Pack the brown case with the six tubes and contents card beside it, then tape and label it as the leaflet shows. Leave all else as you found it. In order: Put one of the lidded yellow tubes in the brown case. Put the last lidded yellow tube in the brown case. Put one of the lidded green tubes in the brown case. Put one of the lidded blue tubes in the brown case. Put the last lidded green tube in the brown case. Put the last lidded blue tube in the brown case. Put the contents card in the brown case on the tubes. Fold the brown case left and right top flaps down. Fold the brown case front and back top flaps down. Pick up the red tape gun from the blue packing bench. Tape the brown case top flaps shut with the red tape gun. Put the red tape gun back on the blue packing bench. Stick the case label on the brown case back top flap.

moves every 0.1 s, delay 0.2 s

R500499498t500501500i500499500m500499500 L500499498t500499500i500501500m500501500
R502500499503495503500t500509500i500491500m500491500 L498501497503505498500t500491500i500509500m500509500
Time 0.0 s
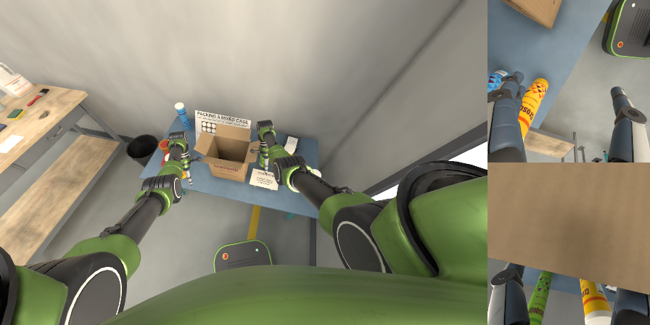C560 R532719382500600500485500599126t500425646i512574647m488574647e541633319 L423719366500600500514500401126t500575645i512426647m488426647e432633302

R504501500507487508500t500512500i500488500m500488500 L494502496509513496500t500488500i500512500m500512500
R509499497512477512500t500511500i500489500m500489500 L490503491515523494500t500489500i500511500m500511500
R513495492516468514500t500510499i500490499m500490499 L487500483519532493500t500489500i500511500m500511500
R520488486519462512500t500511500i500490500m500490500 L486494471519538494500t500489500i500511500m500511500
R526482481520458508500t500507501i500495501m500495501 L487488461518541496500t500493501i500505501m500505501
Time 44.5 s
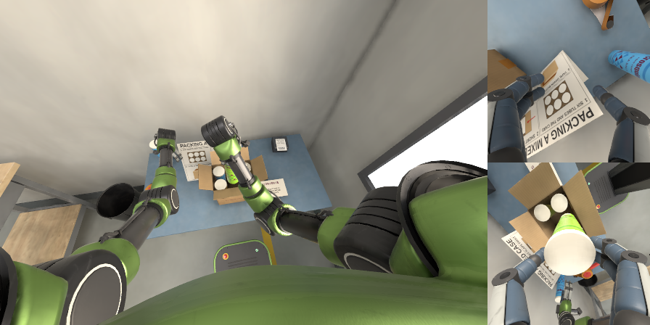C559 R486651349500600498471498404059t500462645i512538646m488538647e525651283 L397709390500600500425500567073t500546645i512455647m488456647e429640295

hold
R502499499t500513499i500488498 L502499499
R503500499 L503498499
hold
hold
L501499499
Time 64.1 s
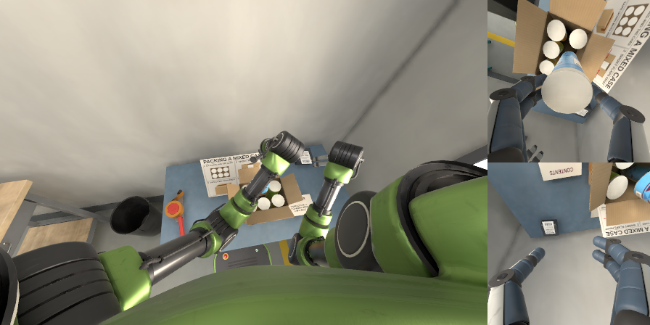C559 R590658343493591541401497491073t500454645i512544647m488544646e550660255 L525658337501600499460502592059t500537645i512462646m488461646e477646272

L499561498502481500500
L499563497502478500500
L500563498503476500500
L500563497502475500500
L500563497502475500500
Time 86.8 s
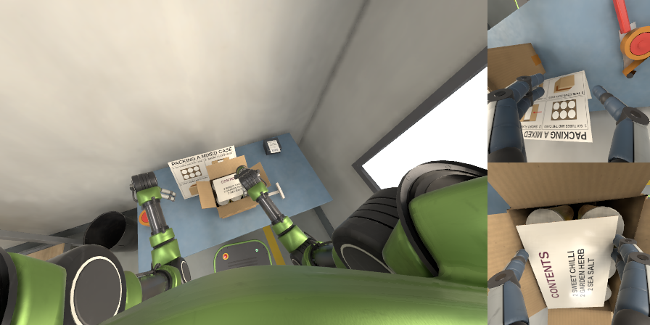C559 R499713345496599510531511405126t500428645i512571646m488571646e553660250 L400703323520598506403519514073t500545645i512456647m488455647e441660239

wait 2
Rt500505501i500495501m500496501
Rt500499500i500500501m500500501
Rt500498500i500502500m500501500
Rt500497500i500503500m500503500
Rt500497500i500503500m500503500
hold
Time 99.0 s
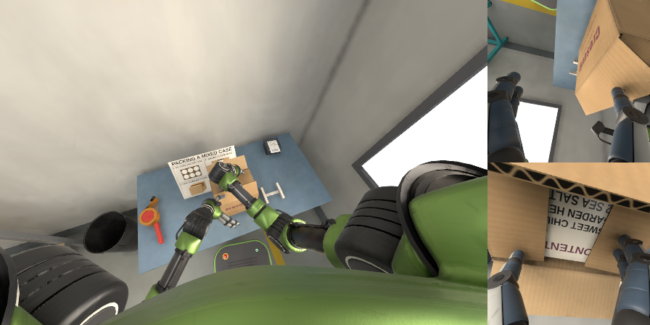C559 R484714350491599512419500441126t500425645i512578645m488573646e535657271 L481698305554583518459508591126t500576645i512422644m488422645e425650201

R494450517506497505500m500503499 L498510506
R489461533503491502500t500494498i500504499m500505499 L498511506t500505497
R485478549499485497500t500496498m500504499 L499511506
R485492561495481494500 L499513505
R487497566494480493500 L499513505t500502499
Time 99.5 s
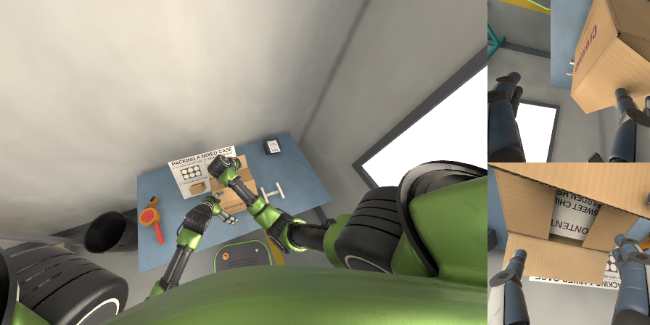C559 R482699355486597518421500438126t500424645i512576646m488576645e534657273 L480701308553583519458506591126t500581642i512422644m488422645e427651202

R492497568494480493500 L499513504t500501500
R497494568495480493500 L499513503
R503490566496480493500 L500512502t500501500
R508489563496481493500 L500511500t500501500
R511501553497483494500 L501510500t500500499
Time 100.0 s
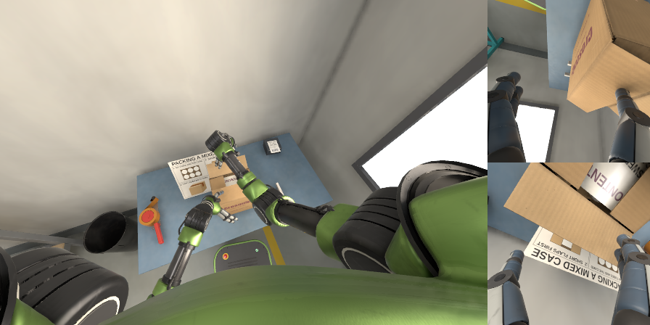C559 R478697382492600506442500419126t500421643i512578645m488578645e522646294 L480705310553583519458506591126t500581642i512422644m488422645e429652203

R511517540498487496500 L501510499t500499500
R511531516499492498500 L501511499
R510535495 L501510498
R509529484 L501508498
R507520484 L501506497t500499501
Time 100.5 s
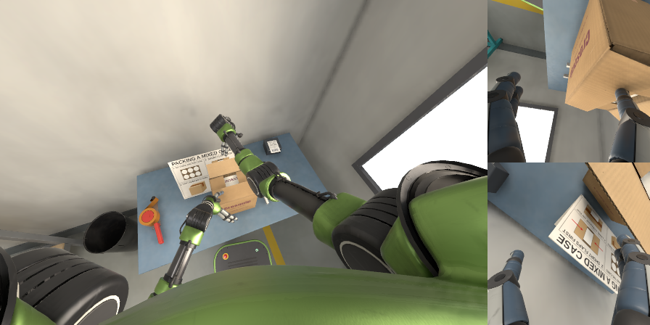C559 R482700402500600499461499408126t500421643i512578645m488578645e518633312 L480709311553583519459506591126t500581642i512422644m488422645e430652203

R504510490501500500500 L502505497
Lt500498501
Ri500501499
Lt500497501
hold
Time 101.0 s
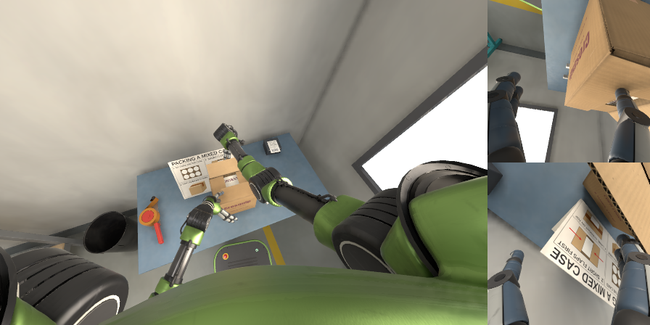C559 R484708398500600500462500407126t500421643i512577645m488578645e520637308 L479710312553583519458506591126t500581642i512422644m488422645e430652204

R501499498
Lt500497502
hold
R502496495
R504491490
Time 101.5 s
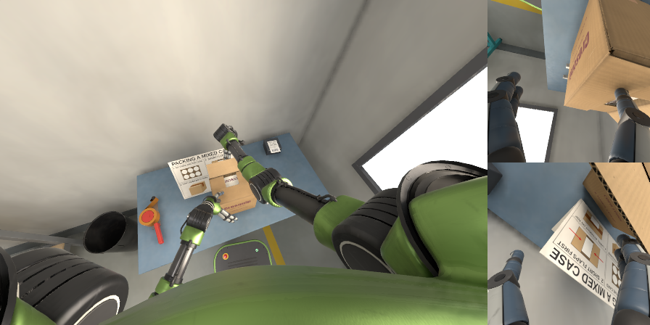C559 R484708397500600500462500407126t500421643i512577645m488578645e520637307 L479711311553583519458506591126t500580643i512422644m488422645e430652204

R507484482
R509479476i500502499 Lt500496501
R512477470
R513479467
R514484464
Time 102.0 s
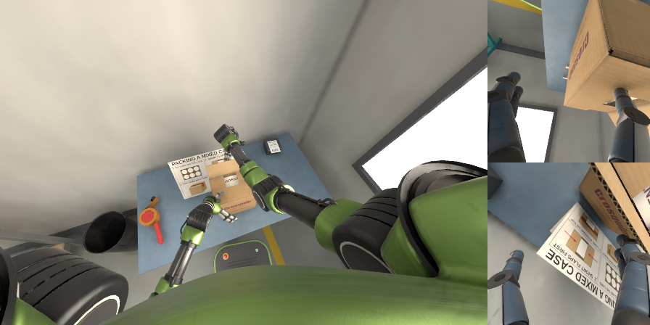C559 R486703391500600500462500407126t500421643i512577645m488578645e523642302 L480711311553583519458506591126t500579643i512422644m488422645e430652203

R514491462i500503498 Lt500497502
R514500462
R514508463i500505498
R513517466i500507497
R512524469i500508497
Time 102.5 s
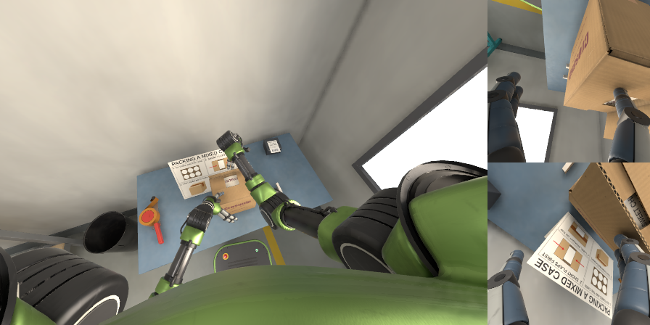C559 R491699377500600500462500408126t500421643i512574645m488578645e530651289 L480711311553583519458506591126t500579643i512422644m488422645e430652204

R510528475i500509497 Lt500498501
R507530481
R505526488i500507497 Lt500498501
R503520493i500503498
R501512497i500501499
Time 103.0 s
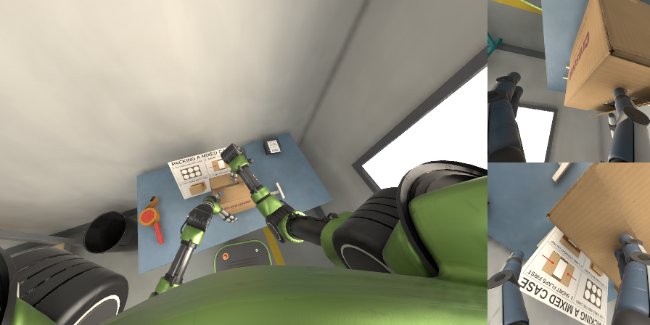C559 R494708366500600499462499407126t500421643i512582643m488578645e535655279 L479711312553583519458506591126t500579644i512422644m488422645e430652204

R501508498i500499500 Lt500498501
Ri500498501
Ri500496502m500500499
Ri500496502 Lt500498500
hold
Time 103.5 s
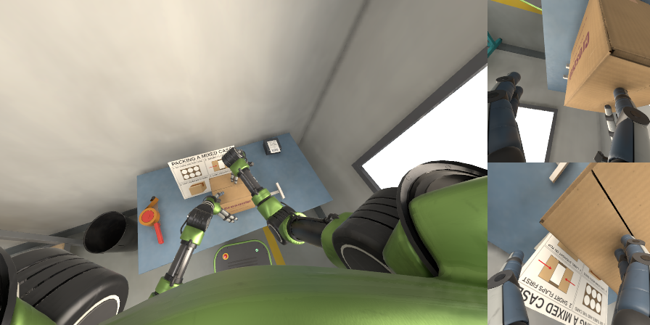C559 R495712365499600499462499407126t500421643i512582643m488578645e536656277 L479711312553583519458506591126t500579644i512422644m488422645e430653204

R501499500t500503502i500493504m500498502 L501500497t500493502i500503502m500505502
R500487501t500511503i500485504m500492503 L502489496t500490502i500511502m500513502
R500473503t500511502i500485503m500491503 L502474494t500492503i500511502
R499456505t500511501i500487502m500489502 L503459492t500487502i500511501m500512501
R498445506t500511500i500488501m500487501 L502450489498498500500t500486501i500512500m500511500
R498438506t500511500i500487501m500488500 L495455479495490500500t500488500i500512500m500511500
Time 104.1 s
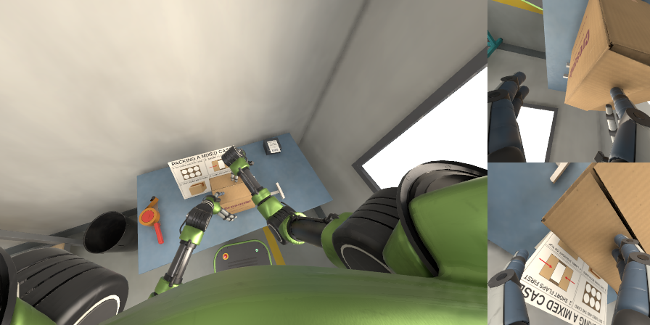C559 R495709365500600499462499407125t500430646i512572646m488572646e536656277 L480707311553583519458506591123t500572645i512431646m488433647e430652203

R498437504t500511500i500488500m500490500 L485468469491480500500t500489500i500512500m500511500
R499444502t500510500i500489500m500490500 L472485462491470500500t500489500i500512500m500511500
R500454500t500510500i500489500m500489500 L462496461493464501500t500489500i500512500m500511500
R500470499t500510500i500489500m500489500 L453499465498461502500t500489500i500511500m500510500
R500482499t500510500i500489500m500489500 L449496471503461503500t500496500i500505500m500504500
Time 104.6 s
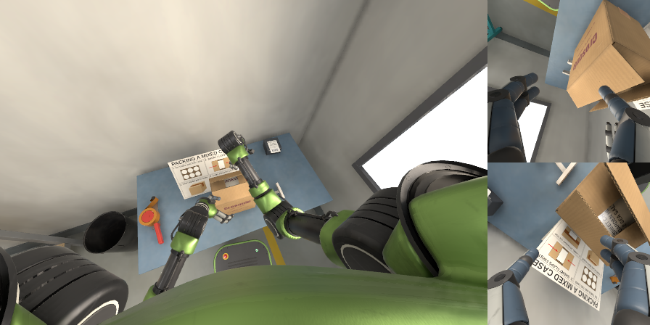C559 R494683368500600500462500407088t500447646i512552647m488554647e532654283 L473691301548584523438514577085t500552646i512450647m488450647e420646194

Rt500511500i500489500m500489500 L453492480506467503500t500496500i500504500m500504500
Rt500511500i500489500m500489500 L462490487507474503500m500502500
Rt500503499i500498499m500498499 L475491493506483503500t500492499i500506499m500506499
Rt500512498i500490499m500491499 L486494496504490502500t500499500i500502500m500501500
Rt500502500i500498500m500498500 L494497498t500493500i500505500m500506500
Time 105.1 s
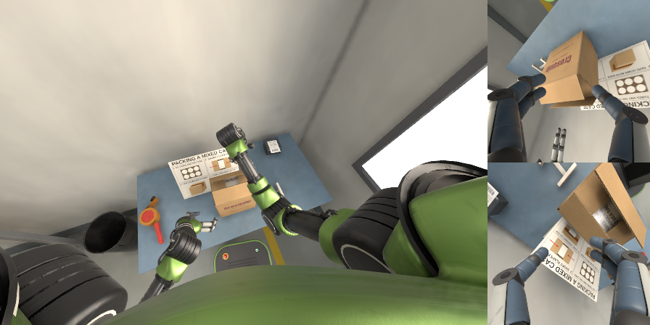C559 R494677368500600500462500407060t500461646i512537647m488539647e531653285 L455689293531584545410510542069t500544646i512458647m488458647e411637186

Rt500510498i500492499m500492499 Lt500501500i500498500m500498500
Rt500498500i500501500m500499500 Lt500501500i500498500
Lm500497500
hold
Rt500498501
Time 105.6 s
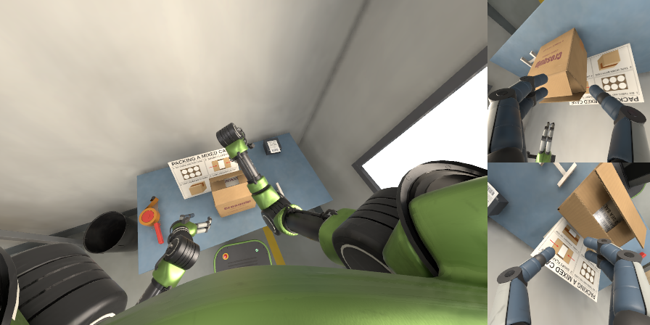C559 R494677368500600500462500407045t500469645i512531646m488532646e531653284 L451688292525583550406508534064t500541646i512460646m488460646e408635185

B500502500
B499507500
R501499499 B497515500
B496523499
B495531499
B493538499
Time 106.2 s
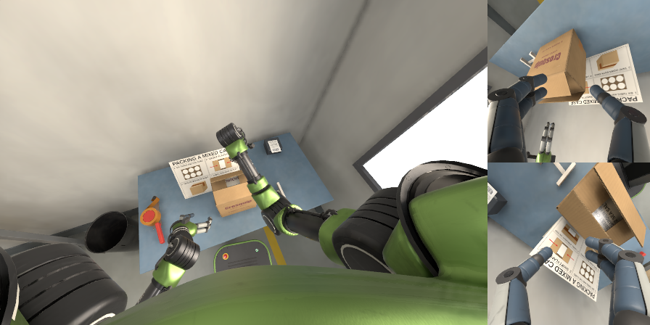C559 R493677368499600500462499407049t500466646i512533646m488533646e529653284 L450688291525583550406507535065t500542646i512460646m488459647e406635185

B492544500
B491549499
B491553499
B490557499
B490560499
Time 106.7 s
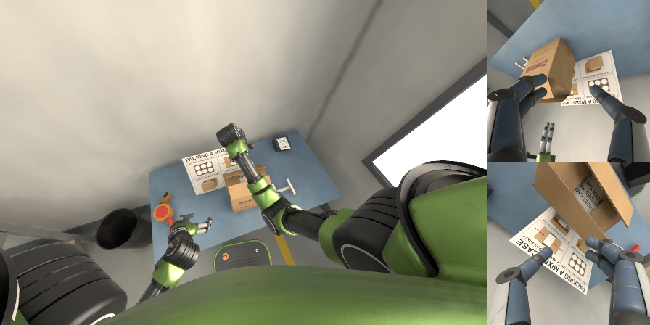C559 R494677368500600500462500407049t500466646i512533646m488533646e531653284 L451688292525583550406508535065t500542646i512460646m488459647e407635185

B489563498
B489563499
B489563499
B489562499
B489560498
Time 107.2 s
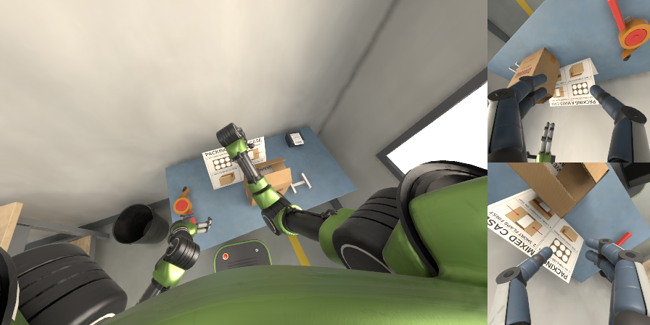C559 R494677368500600500462500407049t500466646i512533646m488533646e531653284 L451688292525583550406508535065t500542646i512460646m488459647e407635185

B490556499
B491552499
B492547499
B493541499
B494534499
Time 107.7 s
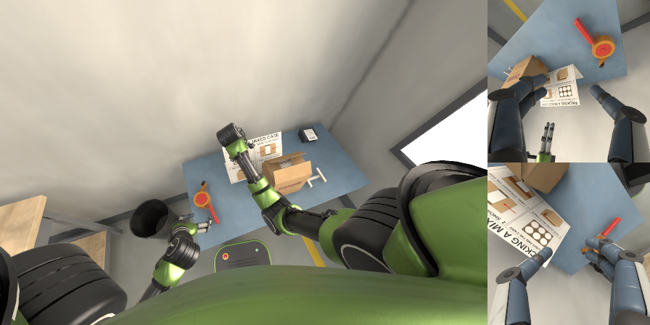C559 R494677368500600500462500407049t500466646i512533646m488533646e532653285 L452688292525583550407508535065t500542646i512460646m488459647e408636186

B495527499
B497520500
B498512500
B499505500
hold
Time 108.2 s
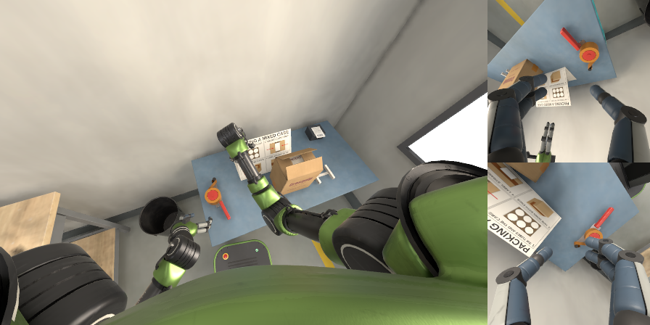C559 R495677368500600500462500407049t500466646i512533646m488533646e533653285 L452688292526583550407508535065t500542646i512460646m488459647e408636186

hold
hold
hold
hold
hold
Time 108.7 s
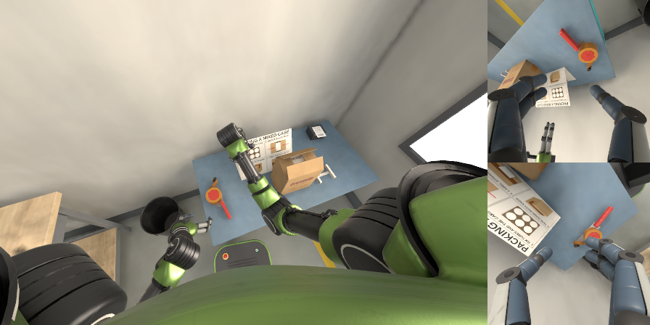C559 R494677368500600500462500407049t500466646i512533646m488533646e531653284 L451688292525583550406508535065t500542646i512460646m488459647e407636185

hold
hold
hold
R502501499 L502501499
R501506499e500507500 L501506499e500507500
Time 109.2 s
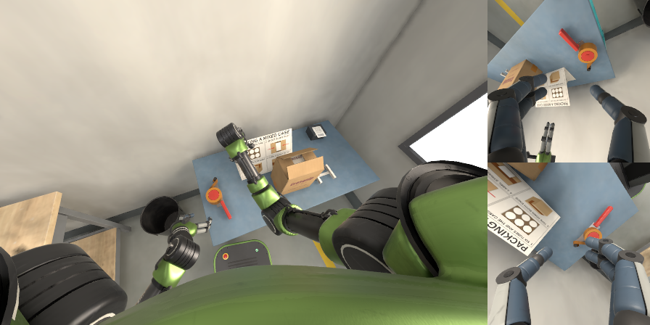C559 R494677368500600500462500407049t500466646i512533646m488533646e532653285 L451688292525583550407508535065t500542646i512460646m488459647e408635185

R501513499e500514500 L501513499e500514500
R501521499e500522500 L500521499e501521500
R501527499e501525499 L501527499e500525500
R501530499e501527499 L501531499e500526500
R501531499e501527499 L501531499e500527500
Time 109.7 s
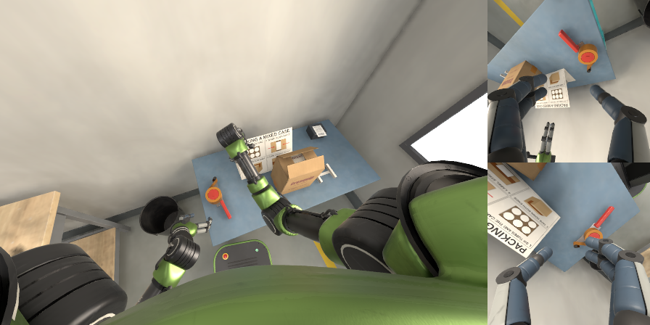C559 R494677368500600500462500407049t500466646i512533646m488533646e531653285 L451688292525583550407508535065t500542646i512460646m488459647e408636185

R501528499e500527499 L501529499e500527500
R501527498e500527500 L501527499e500527500
R501526498e500527500 L501526499e500527500
R501526498e500527500 L501526499e500527500
R501525499e500527500 L501525499e500527500
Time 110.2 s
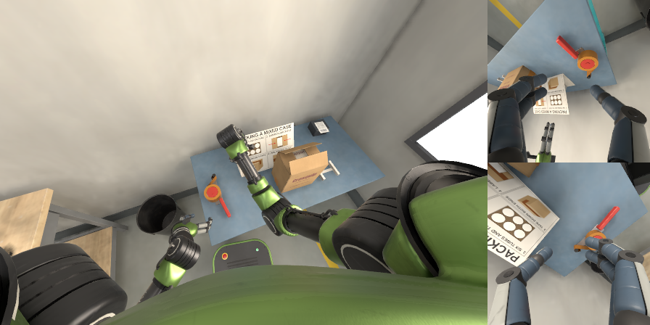C559 R494679368500600500462500407049t500466646i512533646m488533646e532653284 L451690292525583550406508535065t500542646i512460646m488459647e408636185

R501525499e500527501 L501525499e500527500
R501525499e500527501 L501525499e500527500
R501526499e500527500 L501526499e500527500
R501525499e500527500 L501526499e500526500
R501525499e500526500 L501525499e500526500
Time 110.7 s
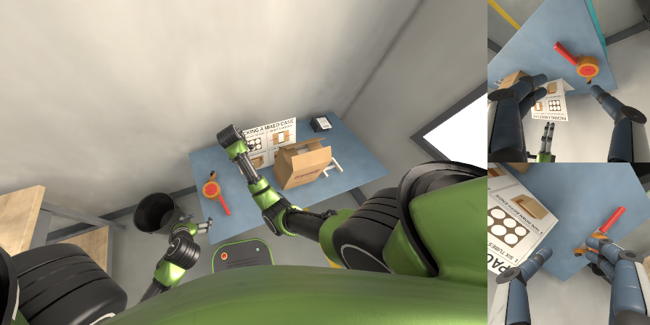C559 R494678368500600500462500407049t500466646i512533646m488533646e532653284 L451690292525583550406508535065t500542646i512460646m488459647e408636185

R501521499e499525501 L501522499e500526500
R501515499e499522502 L501515499e500522499
L501508499
hold
R501501499
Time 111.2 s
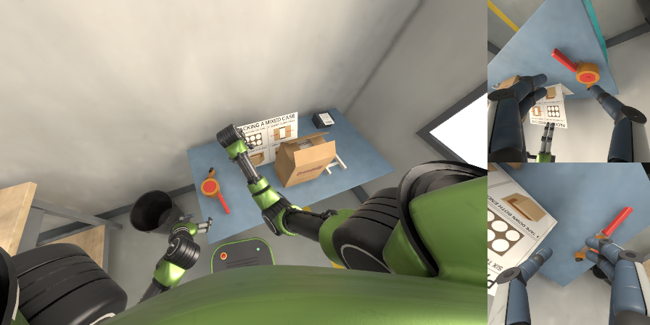C559 R494677368500600500462500407049t500466646i512533646m488533646e531653284 L451689292525583550406508535065t500542646i512460646m488459647e408636185

R501501499
hold
hold
R500501498500501500500
R493508491498504501500
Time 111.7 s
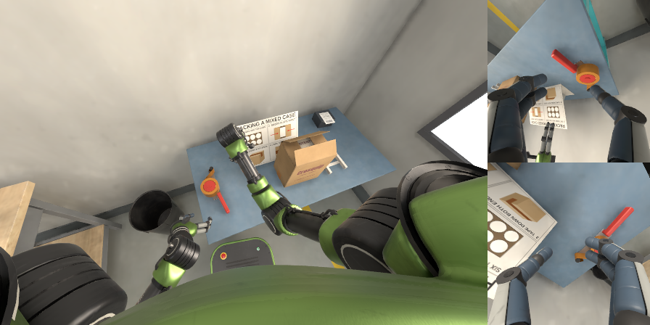C559 R494677368500600500462500407049t500466646i512533646m488533646e531653285 L451688292525583550406508535065t500542646i512460646m488459647e407636185

R485518482496509503500
R477529472495515504500
R472537465494519504500
R469542461495522503500
R469544461496523501500
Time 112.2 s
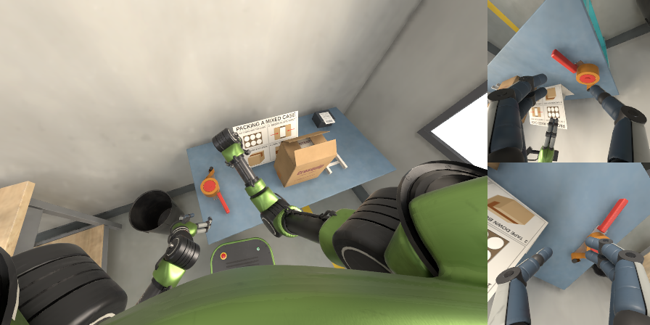C559 R488683362496600496452495412049t500466646i512533646m488533646e530653283 L451688292525583550406508535065t500542646i512460646m488459647e407636185

R469545461497523500500
R469545461499522499500
R470546460501522497500
R473545461503521495500
R479540465504519495500
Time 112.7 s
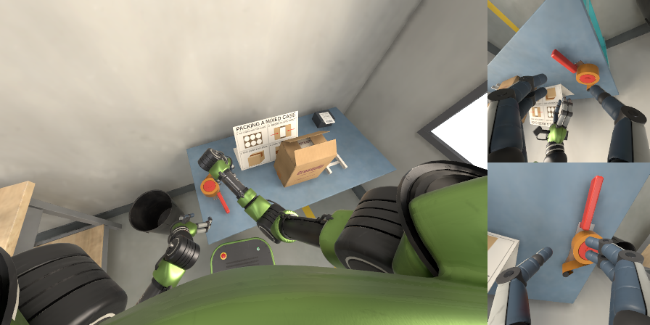C559 R474703346494600493426491433049t500466646i512533646m488533646e527654279 L451688292525583550406508535065t500542646i512460646m488459647e408636185

R485533471505515495500
R492522480504510497500
R496512488
R499505495501503500500
hold
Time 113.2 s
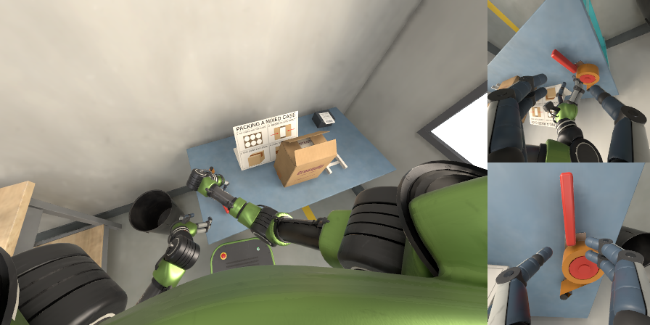C559 R466717334500600500412500452049t500466646i512533646m488533646e521652276 L451688292525583550406508535065t500542646i512460646m488459647e408636186

hold
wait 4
R502499500
hold
hold
hold
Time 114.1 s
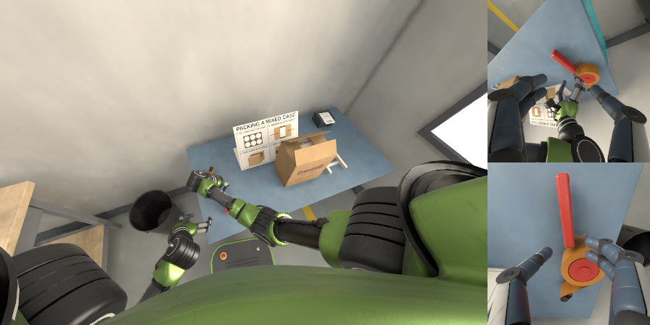C559 R466718333500600500412500453049t500466646i512533646m488533646e521652276 L451688292525583550406508535065t500542646i512460646m488459647e408636186

R501509500500499500500t500504500i500496500m500496500
R501518500t500505500m500495500
R501526500t500501500i500499500m500499500
R501529500500499500500t500506499i500496500m500496500
R501529500t500501500i500498500m500499500
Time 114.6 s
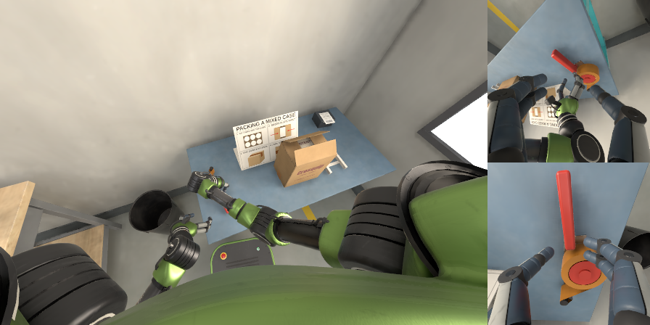C559 R466722334500600500412500452043t500470646i512530646m488530646e520652276 L451688292525583550406508535065t500542646i512460646m488459647e408636186

R501527500t500505499i500497500m500497500
R501521500t500499500i500500501m500500501
R501515499m500500501
R501508499m500501500
hold
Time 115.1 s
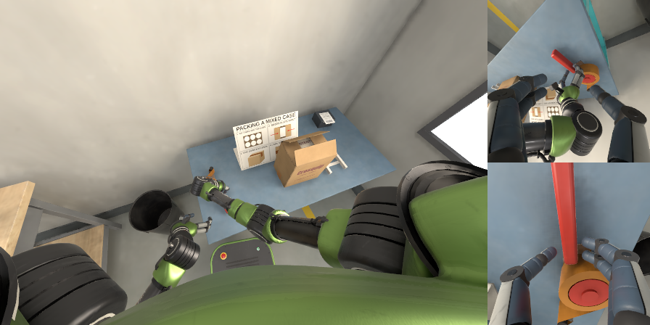C559 R466733334500600500412500452038t500472645i512528647m488528647e518651278 L451688292525583550406508535065t500542646i512460646m488459647e408636185

Ri500500499m500500499
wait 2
Rt500504500i500495500m500496500
Ri500496500
Rt500504500i500496500m500496500
Rt500504500i500496500m500496500
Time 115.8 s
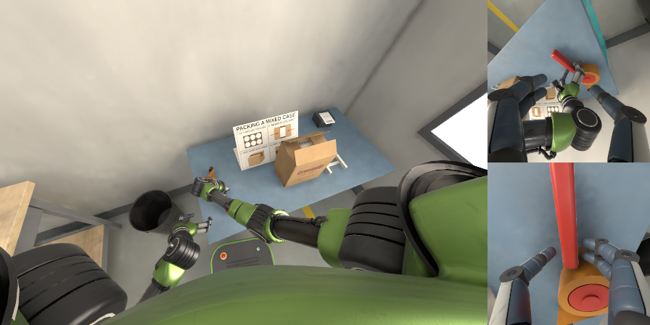C559 R466735334500600500412500452036t500473645i512526646m488527646e517650278 L451688292525583550406508535065t500542646i512460646m488459647e408636185

Rt500504500i500496500m500496500
Rt500504500i500496500m500496500
Rt500504500i500496500m500496500
Rt500504500i500496500m500496500
Rt500504500i500496500m500496500
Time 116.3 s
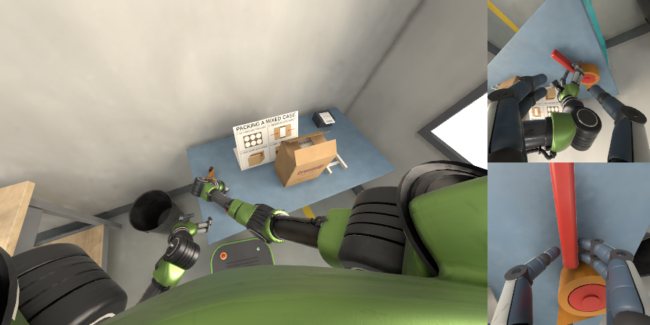C559 R466735334500600500412500452025t500479645i512521646m488521646e517650278 L451688292525583550406508535065t500542646i512460646m488459647e408636185

Rt500504500i500501500m500501500
Rt500501500i500499500m500499500
Rt500509496i500492497m500493497
Rt500517492i500484494m500484494
Rt500523488i500480492m500480492
R502499500499500503500
R505497502496499508500
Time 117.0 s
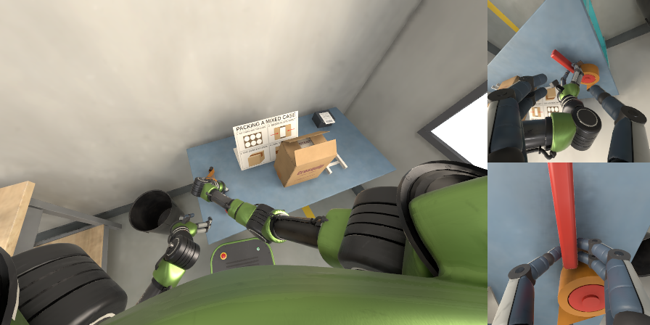C559 R466735334500600500412500452017t500484644i512518646m488518646e517650278 L451688292525583550407508535065t500542646i512460646m488459647e408636185

R508496503492498514500t500521490
R510495505489498520500
R511494505487498524500
R512493506487498526500t500519491i500479491m500479491
R513492507487497526500
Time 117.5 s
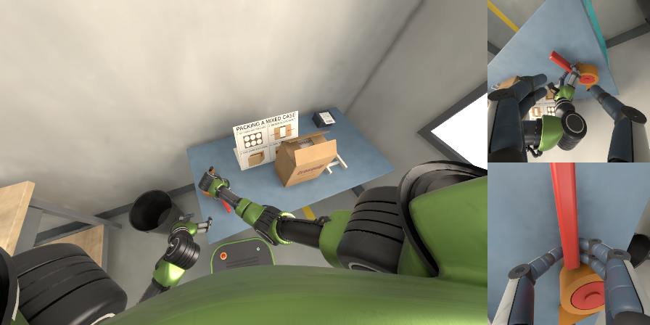C559 R468734335484598490415481451016t500486643i512519646m488519646e524653277 L451688292525583550407508535065t500542646i512460646m488459647e408636186

R513493507487497526500
R514494507487498526500
R514496507487498527500
R514497507487498527500
R513499507487498527500
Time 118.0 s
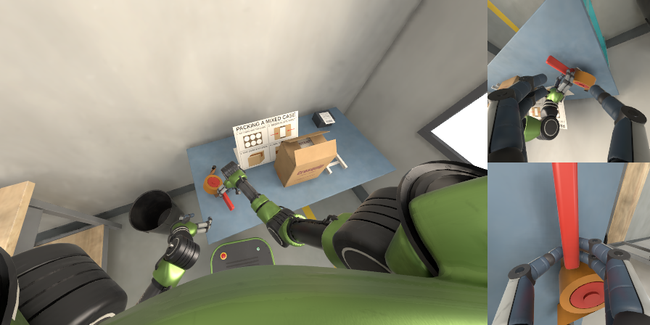C559 R472731337450582472431442456016t500486643i512519646m488518646e535656276 L451688292525583550407508535065t500542646i512460646m488459647e408636185

R513499507487499527500
R513500507487499526500
R513496507487500526500
R512490507487500526500
R511480506489500523500
